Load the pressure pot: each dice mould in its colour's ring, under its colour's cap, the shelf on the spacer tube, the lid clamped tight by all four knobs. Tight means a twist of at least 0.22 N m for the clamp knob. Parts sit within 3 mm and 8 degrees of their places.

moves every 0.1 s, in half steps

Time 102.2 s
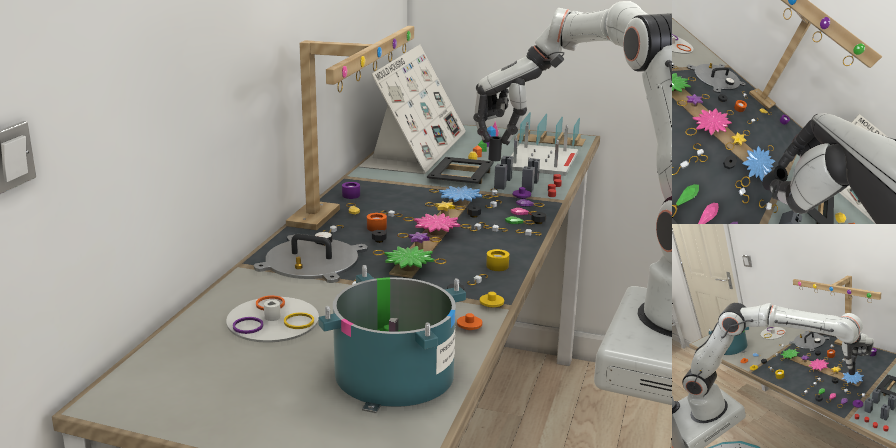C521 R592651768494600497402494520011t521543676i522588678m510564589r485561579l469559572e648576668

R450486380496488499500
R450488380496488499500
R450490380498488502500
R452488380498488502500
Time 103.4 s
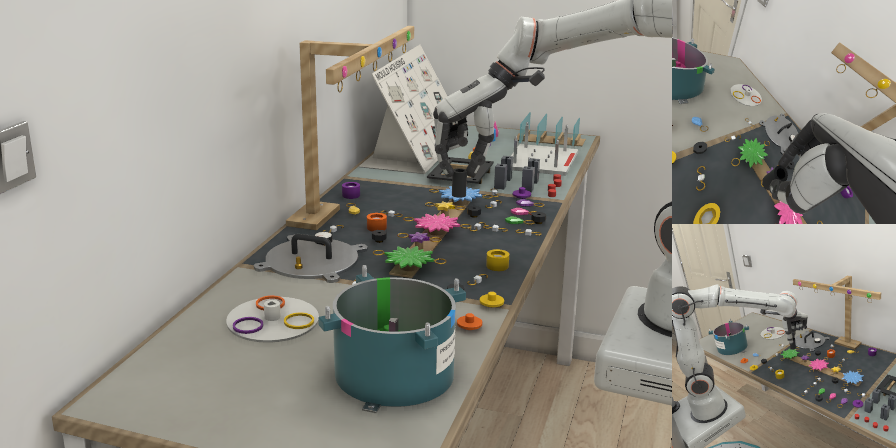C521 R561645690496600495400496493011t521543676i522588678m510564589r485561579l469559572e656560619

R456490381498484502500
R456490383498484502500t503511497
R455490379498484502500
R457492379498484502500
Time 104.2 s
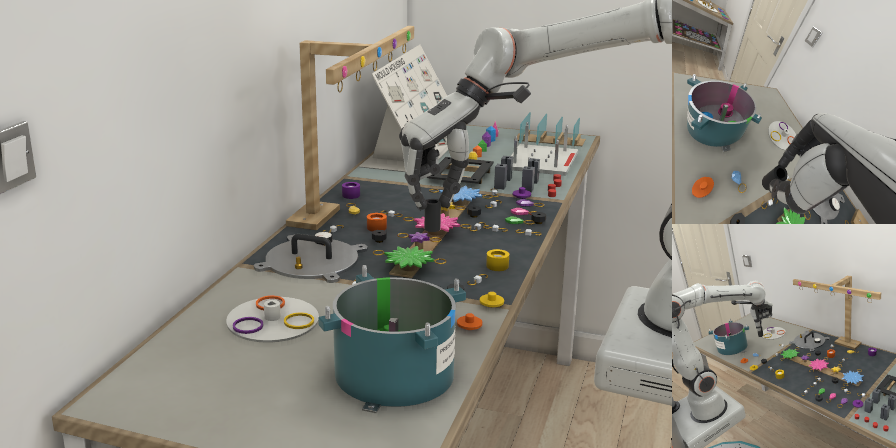C521 R542642637498600494405496469011t522543676i522588678m510564589r485561579l469559572e666561614

R458492382498484502500
R457492379497482504500
R459492380497484504500
R459494380496486501500
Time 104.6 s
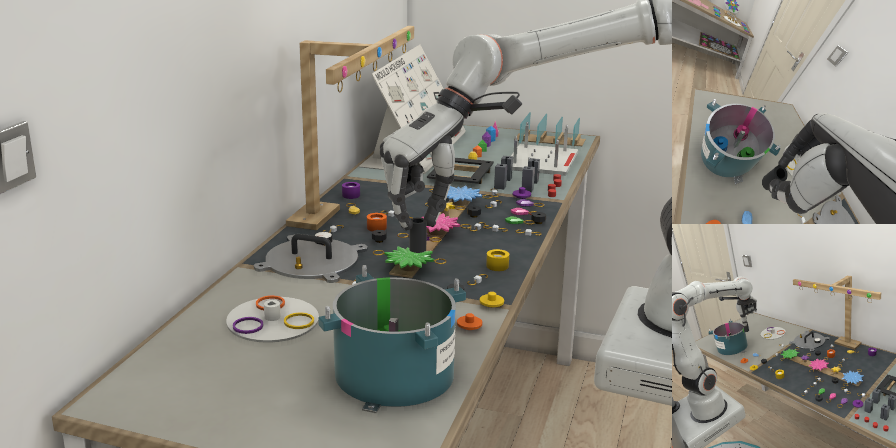C521 R534640611499600495410496457011t522543676i522588678m510564589r485561579l469559572e662560617

R459496380496486501500
R458500382497488504500
R461506388495490503500
R469518408495492503500
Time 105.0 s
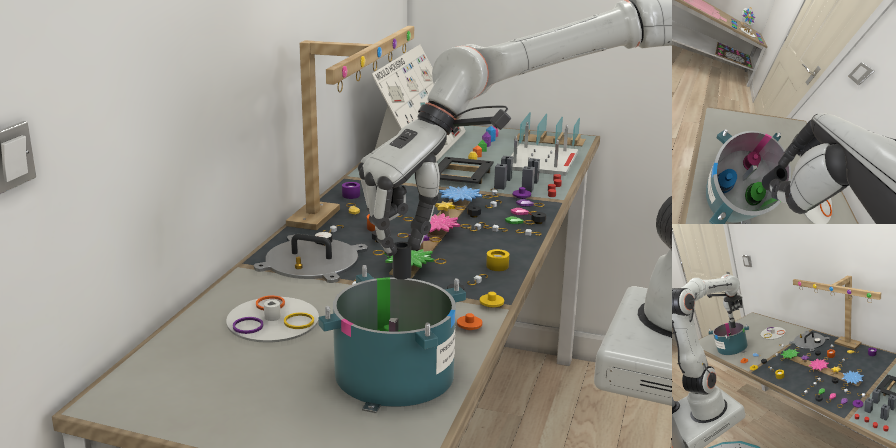C521 R525641585500600494414497449011t522543676i522588678m510564589r485561579l469559572e652560617

R478528436497494504500
R488538467
R494546489
R500538502
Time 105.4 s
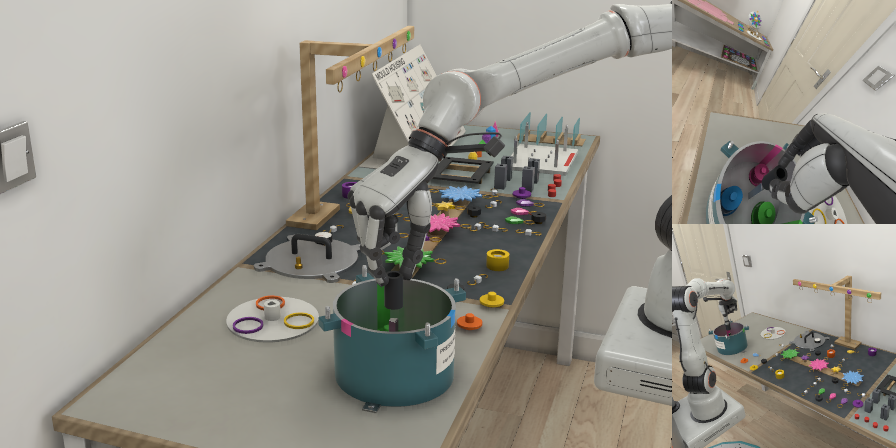C521 R522649575499600494416496446011t522543676i522588678m510564589r485561579l469559572e647561616

R499518504498500502500
hold
hold
Rt500511497
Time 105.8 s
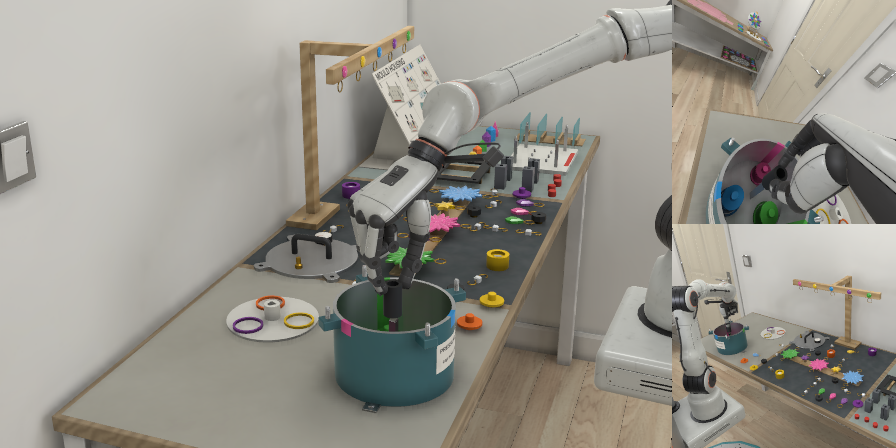C521 R522652576499600493416495446011t522543676i522588678m510564589r485561579l469559572e646561616

hold
hold
hold
R504500503
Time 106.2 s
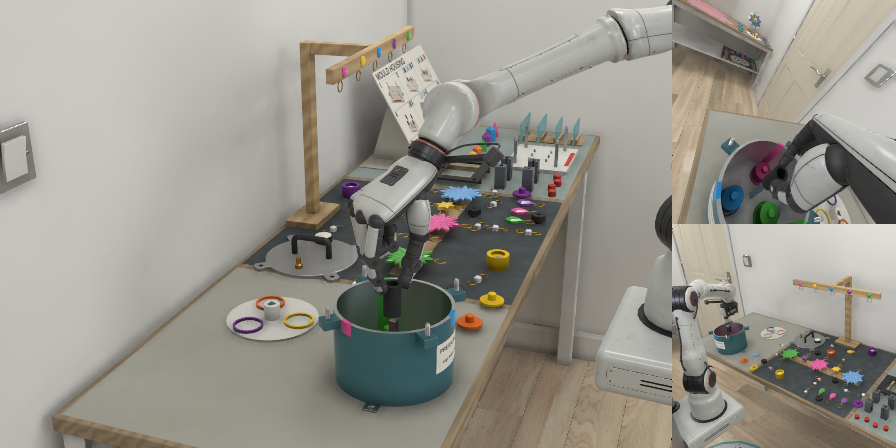C521 R522652576499600493416495446011t521543676i522588678m510564589r485561579l469559572e646561616

R505500505
hold
hold
hold
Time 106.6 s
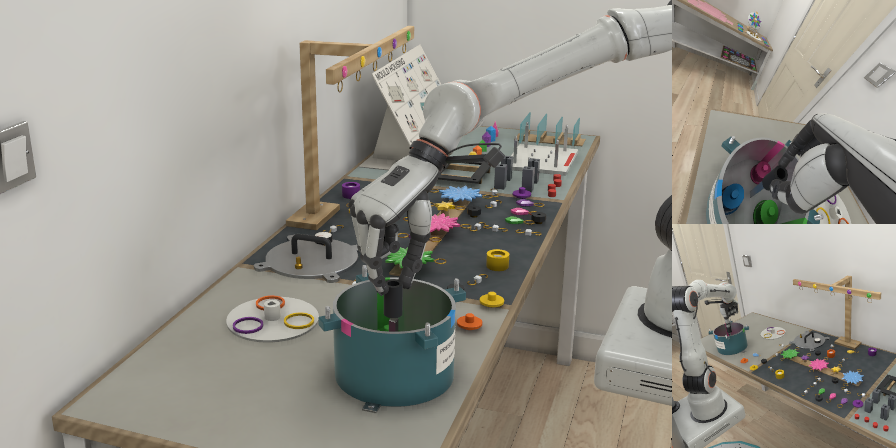C521 R522652576499600493416495446011t521543676i522588678m510564589r485561579l469559572e646561616

R502512500
R504522499
R504518499
hold
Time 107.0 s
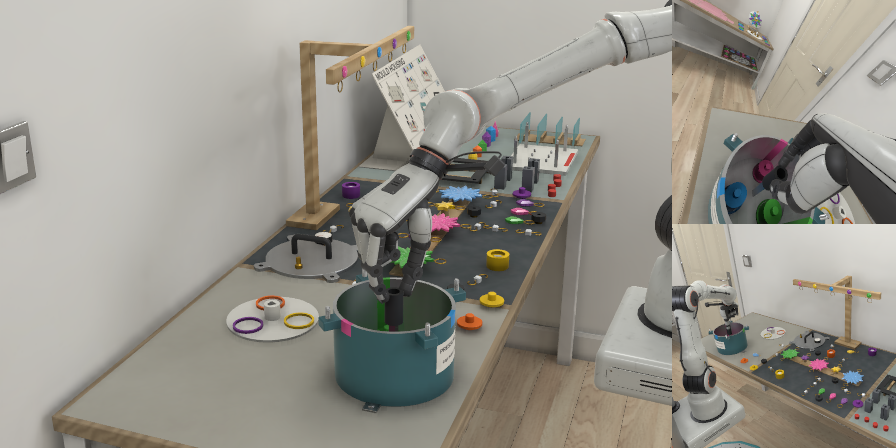C521 R522655576499600493416495446011t521543676i522588678m510564589r485561579l469559572e645561616

hold
hold
R502516502t503510497
R502536500
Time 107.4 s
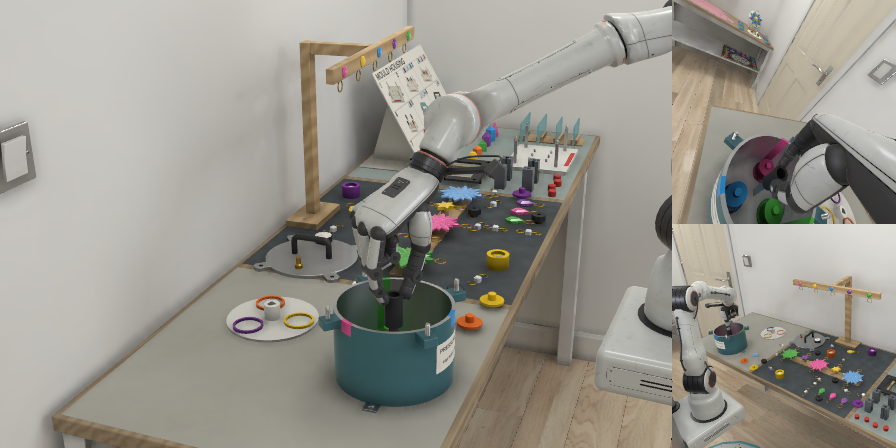C521 R522658576499600493416495446011t521543676i522588678m510564589r485561579l469559572e645561616

R502552500
R502558502
R502560502
R502554502
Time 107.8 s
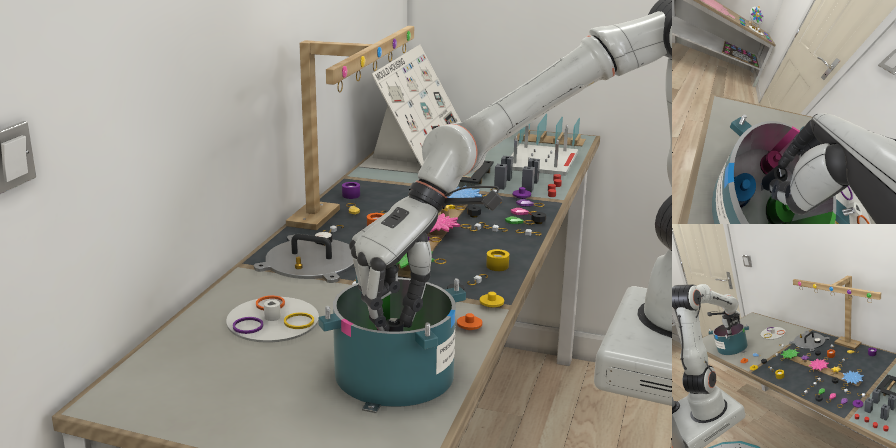C521 R522671576499600493416495446011t522543676i522588678m510564589r485561579l469559572e640562615

R504544501500500500500
R504532501
R502516500
hold
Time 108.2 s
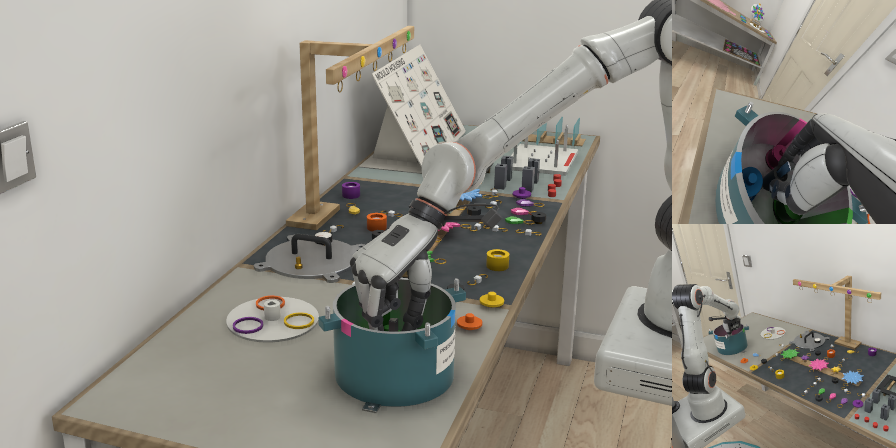C521 R523677576499600493416496446011t522543676i522588678m510564589r485561579l469559572e637563615

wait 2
Rt500505499i500495499
Rt499500500i500499500
Rt500499500i500501500
R502500502t500498500i500501500
Rt501498500i500502500
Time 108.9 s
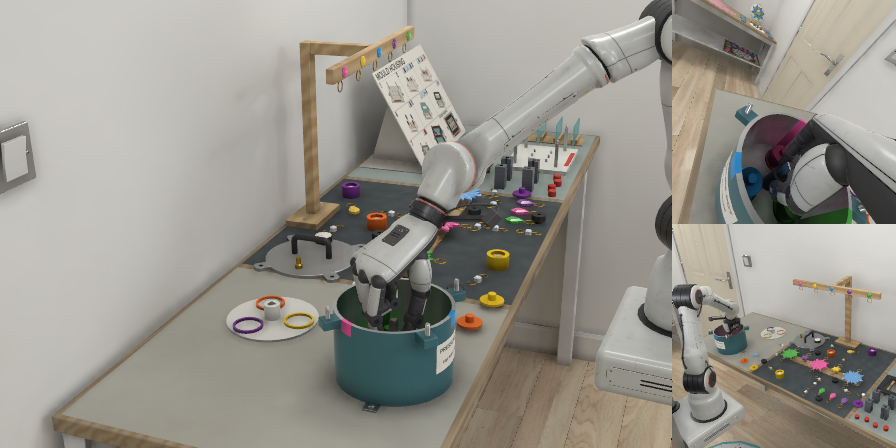C521 R522677576499600493416495446014t522541676i522589678m510564589r485561579l469559572e637563615

Rt501497500i500503500
Rt500492500i500510500m500498504r500498505l501498503
Rt499488500i499514500m500497506l501497505
Rt499491500m499499510r500497510l501497508
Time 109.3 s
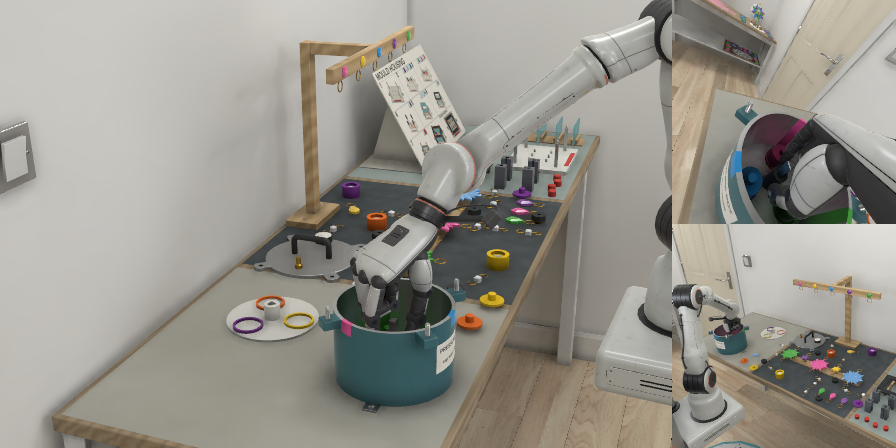C521 R523677576499600493416495446022t522536676i522596678m510563591r485560582l469558574e637563615

Ri500506500m499500509r500500506l500499505
Rm499501509r500500505
Rm500499505r500500503l501500502
Rm500500503r500500503l501500502
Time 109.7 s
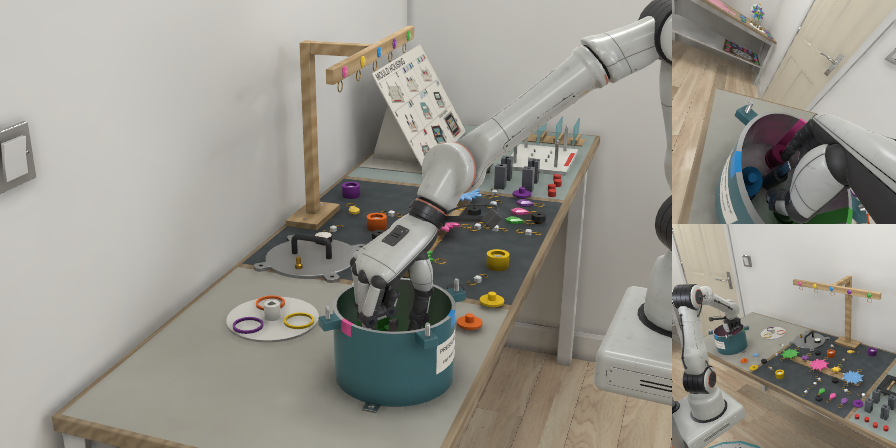C521 R523677576499600493416495446033t521529676i522605678m509562603r486559590l469556580e637563615

Rm500500502l501500502
R502482500r500499502l501500502
R502454500l501500502
R502426500
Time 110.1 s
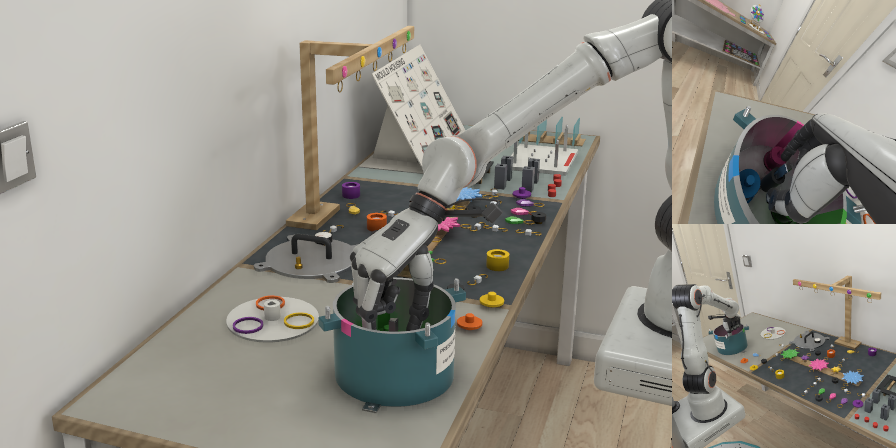C521 R522672576499600493416495446033t521529676i522605678m509561605r486558593l470556584e639562615

R502414500r500500501l500500501
R497416504500502500500
R492428509498506498500
R471448521495514495500
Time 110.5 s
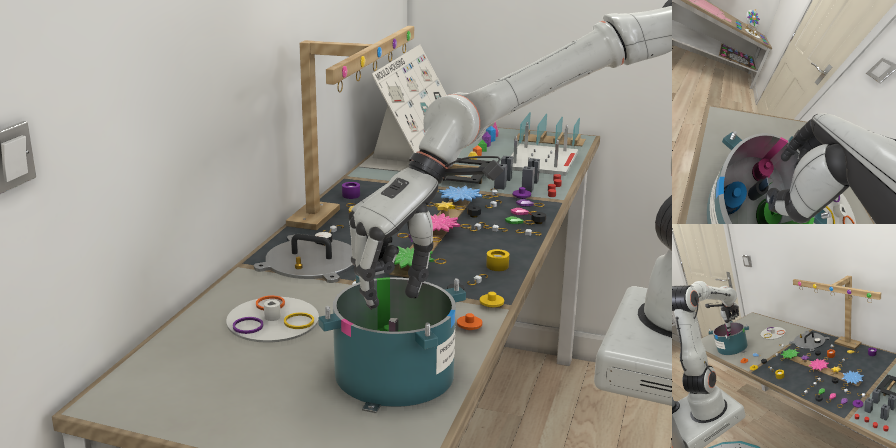C521 R522657576498600493415495447033t521529676i522605678m509561605r486557594l469556584e645561616

R441464541493528493500
R415482560492538490500
R400496572492544490500
R398508580495544493500
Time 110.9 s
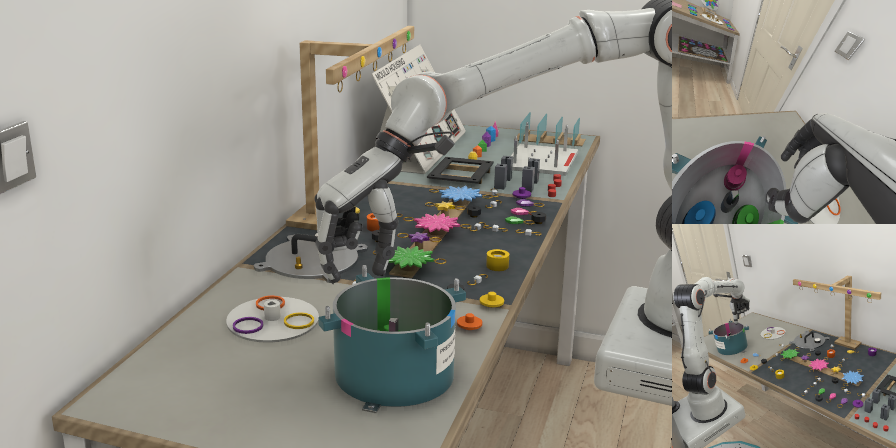C521 R505651587504599486404500472033t521529676i522605678m509561605r486557594l469556584e633563616

R404518585501540496500
R413526587506534499500
R417532591512528502500
R423540591514522503500
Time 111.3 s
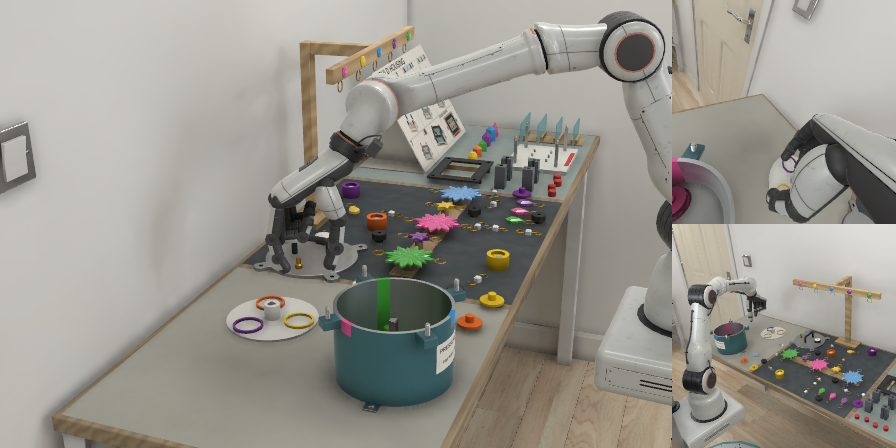C521 R485656606504599488400503497033t521529676i522605678m509561605r486557594l469556584e616570618

R424548593518522504500
R435554581517518505500
R451554562513512505500
R474554540509508504500
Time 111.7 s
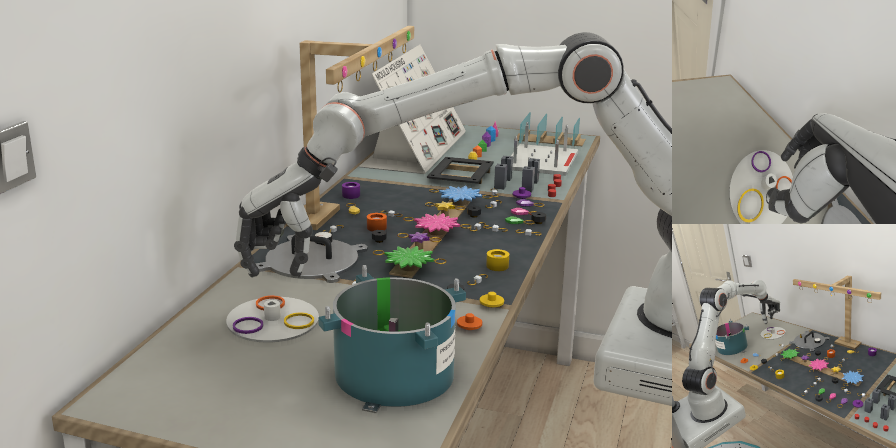C521 R470667623502600497401503511033t521529676i522605678m509561605r486557594l469556584e603579621

R490556518
R499546504
R502524498
R502506498
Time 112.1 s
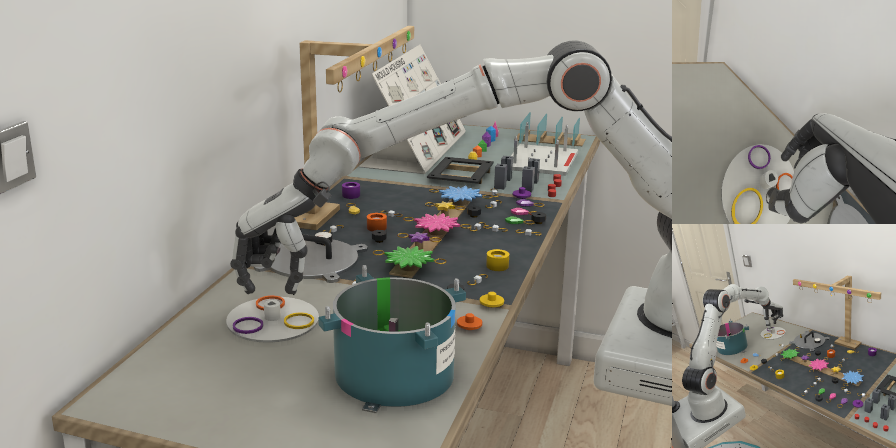C521 R468677626501600499401502513033t521529676i522605678m509561605r486557594l469556584e600581621

hold
hold
R502518498502498502500t500502501i500497500
R502534498t500507501i500491500
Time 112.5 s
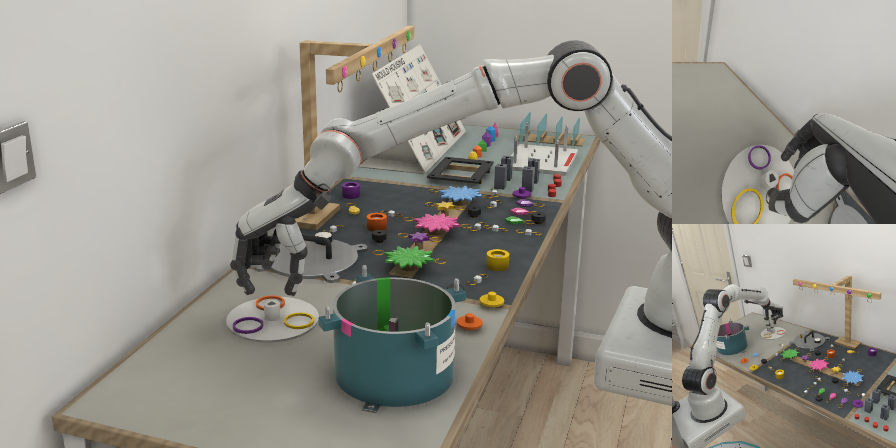C521 R468678626500600500401500512033t521529676i522605678m509561605r486557594l469556584e600581621

R504540499t500511500i500488500
R502526500t500512500i500487500
R502514500t500512500i500488500
R502506500t500505499i500494499m500500499r500500499l501500499
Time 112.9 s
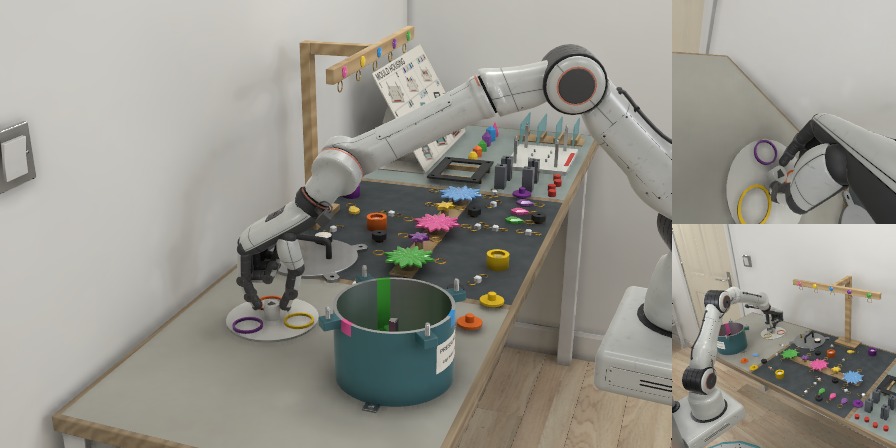C521 R468685626500600500401500512013t521541677i522590679m509561605r486557594l469556584e598583621

Rt501511496i501489496m500500496r500500496l501500497
Rt502519493i503481492m500500495l501501496
Rt502521493i503480492m500500495r500500496
Rm500500495r500500496l501501496
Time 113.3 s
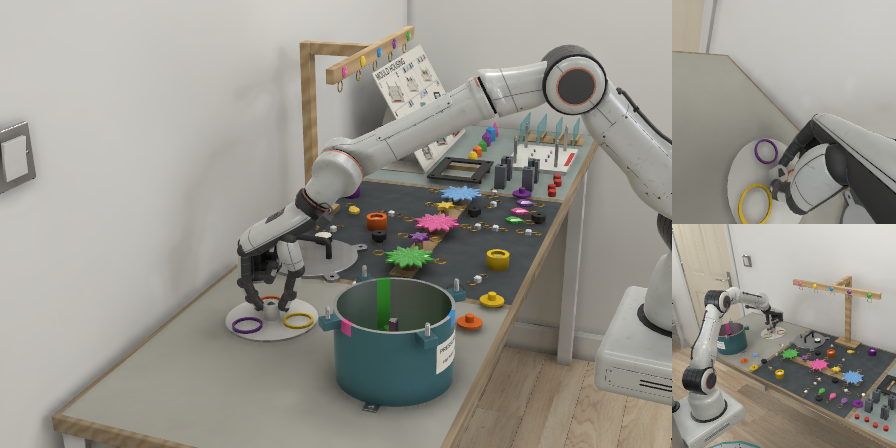C521 R468685626500600500401500512010t521543676i522588677m509562601r486557590l470557581e598583621

Rt502522494i503479493m500500496r500500496
Rm500500496r500501496l501501497
Rm500500496r500501496l500501497
hold
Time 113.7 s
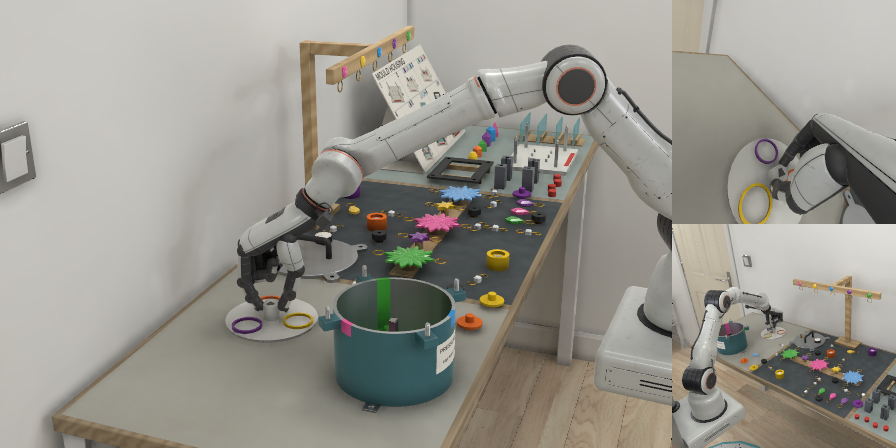C521 R468685626500600500401500512010t521544676i522589677m509562596r486558585l470558577e598583621

R502492500i504478493m500500496r500501496l500501497
R502474500m500500496r500501496l500501497
R504448499
R511422488500504500500m500501497r499502498l500501498
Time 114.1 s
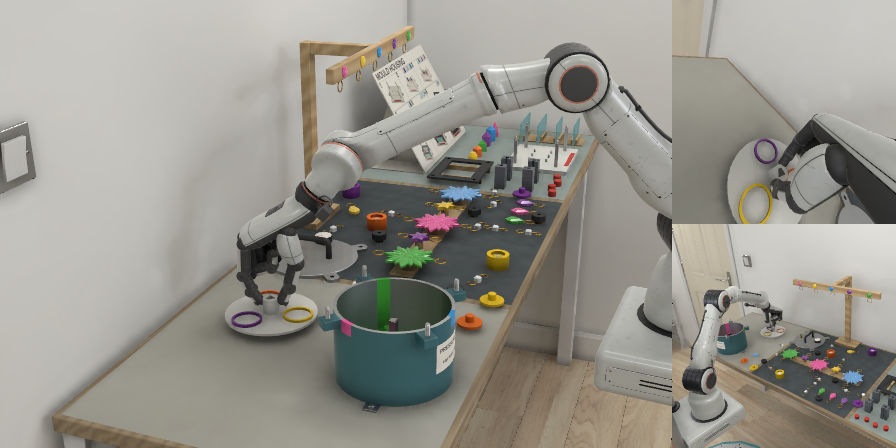C521 R468680625500600500401500512010t521544676i523589677m509562591r486559581l469559573e600581621

R520404473500510500500
R532394453500520500500
R543394439500526498500
R553398427500534498500
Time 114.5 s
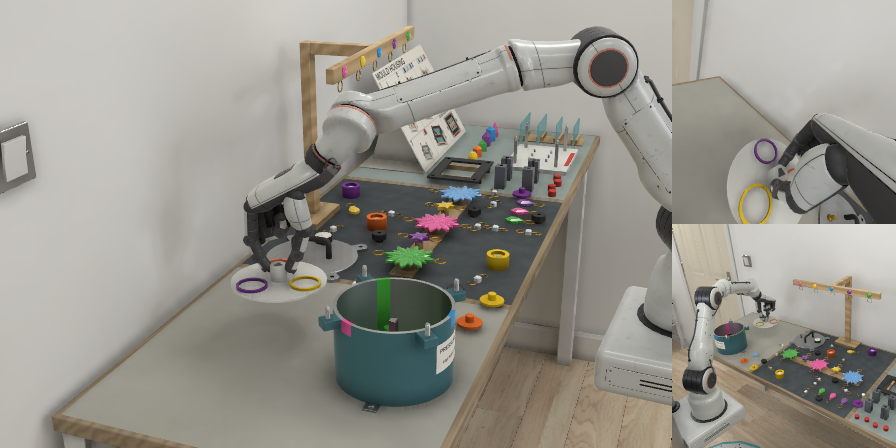C521 R474659616500600500403500525011t521544676i523589677m509563589r486560580l469560572e610574616

R562406425500540498500
R575424421501544496500
R587440420501550496500
R600460418501554496500
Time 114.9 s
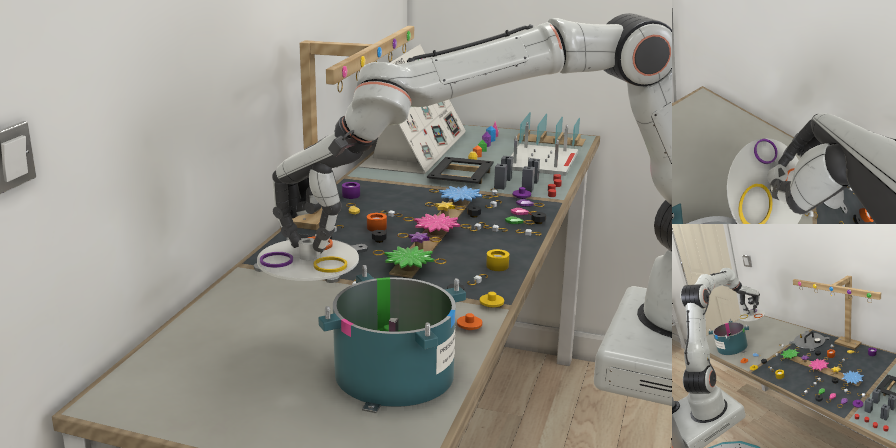C521 R490643599500600499417500555011t521544676i523589677m509563589r486560580l469560572e621568609

R608476420501556496500
R611494422501558496500
R609506426501556496500
R589522442501544496500
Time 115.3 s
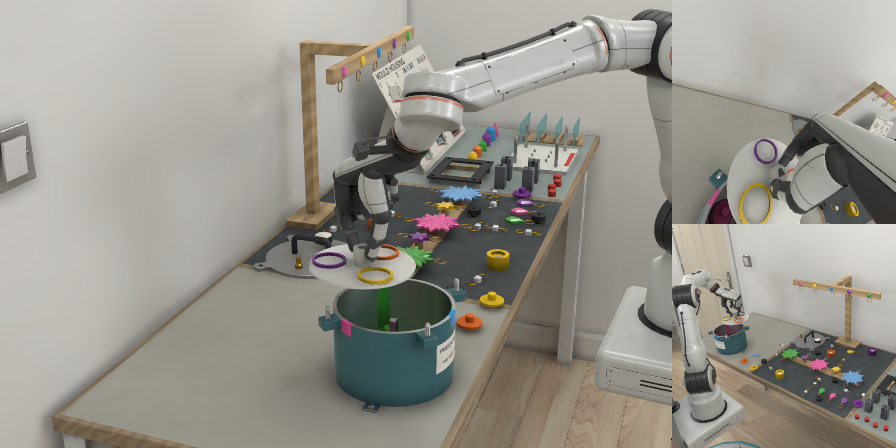C521 R513640583498600500447499585011t521544676i523589677m509563589r486560580l469560572e628566603

R565532458501532496500
R537544477501518494500
R516550491
R504534501499502496500
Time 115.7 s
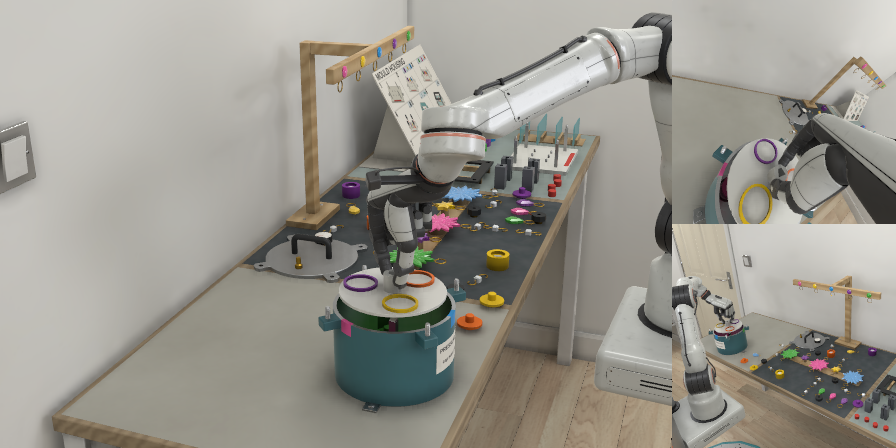C521 R522648577499600501461499592011t521544676i523589677m509563589r486560580l469560572e628567600

R502512502
hold
hold
hold
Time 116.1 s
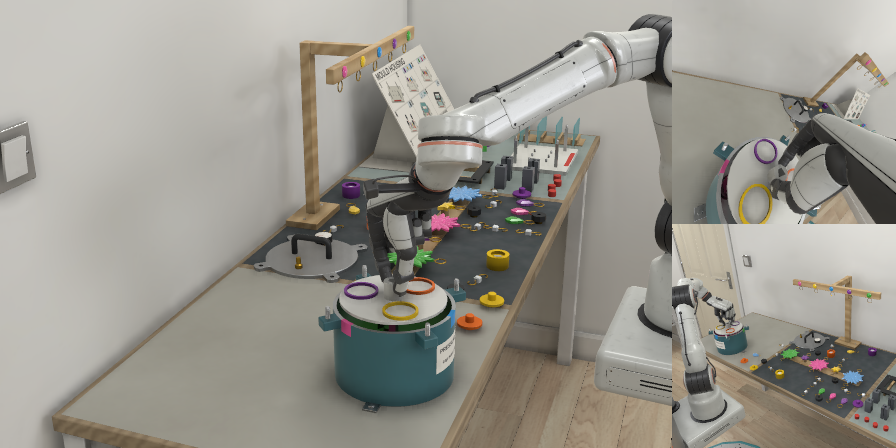C521 R522651577500600500461500592011t521544676i523589677m509563589r486560580l469560572e627567600

R504520501
R504540499500502500500
R504544499
R502536500
